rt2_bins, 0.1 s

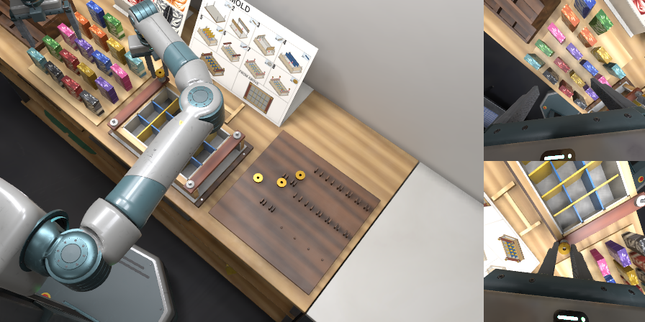R 689 9 133, 0 0 -100, -63 78 0, 29. L 599 308 222, 0 0 -100, 64 -76 0, 128. Camera 45 -619 1379, 36 19 -91, 47 -88 0

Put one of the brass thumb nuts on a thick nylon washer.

0 128 128 125 128 128 128 255 128 128 128 128 128 128 0
